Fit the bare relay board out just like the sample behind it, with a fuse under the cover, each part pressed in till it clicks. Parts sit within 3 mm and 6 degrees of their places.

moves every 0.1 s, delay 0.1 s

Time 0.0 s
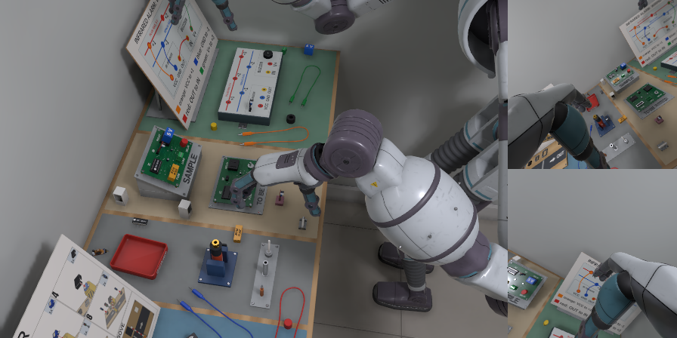C550 R469690525500600499403500523119t521486652i530630654m506630655e555716575 L511708402500600500597500476119t521513652i530370654m506370654e622718359

hold
B500501500
B500503500
B500507500
B499511500
B499514500
B499517500
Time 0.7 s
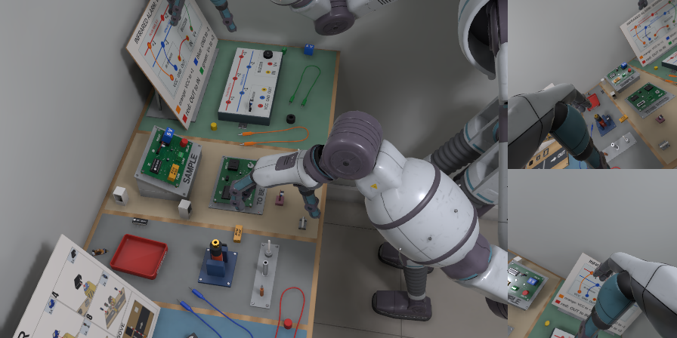C550 R468690523500600499403500523119t521486652i530630654m506630655e554716573 L511708400500600499597500476119t521513652i530370654m506370654e622718357

B499521500
B498524500
B498527500
B498529500
B498532500
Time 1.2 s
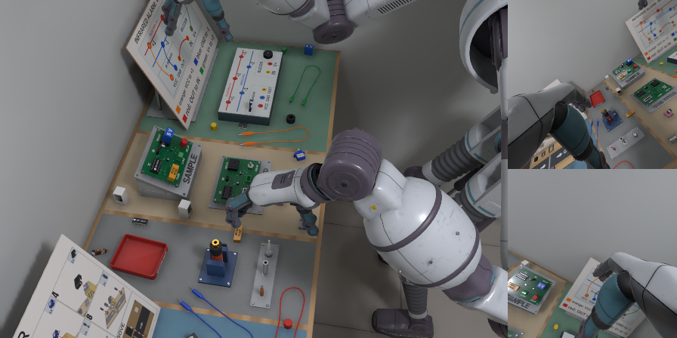C550 R467690512500600499403500523119t521486652i530630654m506630655e552716562 L509708390500600500597500476119t521513652i530370654m506370654e620718346

B497534500
B497536500
B497538500
B498540500
B498541500
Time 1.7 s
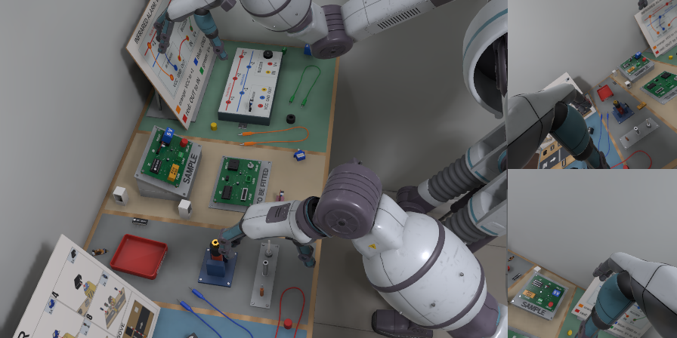C550 R464690495500600499403500523119t521486652i530630654m506630655e549716545 L506708372500600500597500476119t521513652i530370654m506370654e617718329

B497542500
B497542500
B497543500
B497543501
B497542501
